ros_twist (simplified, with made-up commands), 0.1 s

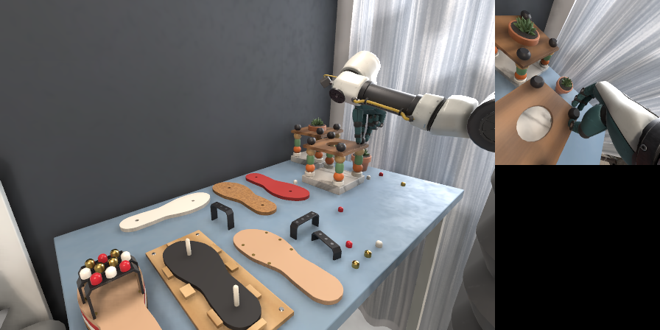R 467 -409 146, -1 1 -100, 7 -100 -1, 25, tips 15 26 124, 24 66 125, 6 66 124, -10 43 56, -22 42 51. Base. Camera 141 373 346, 69 -64 -33, -69 -72 -4

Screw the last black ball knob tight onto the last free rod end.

twist: {linear: {x: -0.004, y: -0.005, z: 0.000}, angular: {x: 0.02, y: 0.00, z: 2.14}}
gripper: {position: 0.026}
thumb: {thumb_x: 0.000, thumb_y: 0.000, thumb_z: 0.000}
index: {index_x: 0.000, index_y: 0.000, index_z: 0.000}
middle: {middle_x: 0.000, middle_y: 0.000, middle_z: 0.000}
ring: {ring_x: 0.000, ring_y: 0.000, ring_z: 0.000}
little: {little_x: 0.000, little_y: 0.000, little_z: 0.000}
cmd_vel: {linear: {x: 0.000, y: 0.000}, angular: {z: 0.00}}
